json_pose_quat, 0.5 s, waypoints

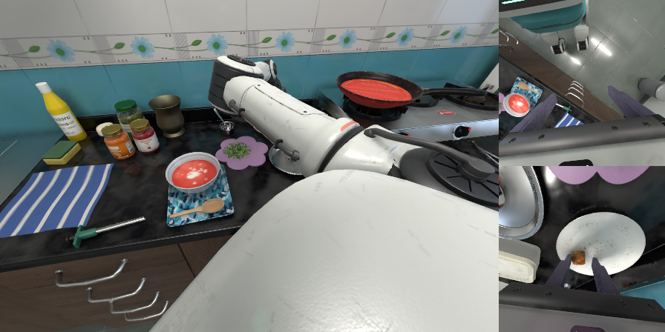R 416 -743 28, -12 -48 -87, 97 -26 0, 50. L 372 90 321, 0 0 -100, 0 100 0, 128. Camera 118 -68 456, 42 -60 -68, -82 -57 0
{"right": {"position": [0.416, -0.743, 0.028], "rotation": [0.158, 0.766, 0.589, -0.203], "gripper": 0.050}, "left": {"position": [0.372, 0.090, 0.321], "rotation": [0.000, -0.001, 1.000, -0.001], "gripper": 0.128}}

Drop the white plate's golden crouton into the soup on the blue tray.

{"right": {"rotation": [0.158, 0.769, 0.586, -0.203], "gripper": 0.042}, "left": {"position": [0.372, 0.089, 0.321]}}
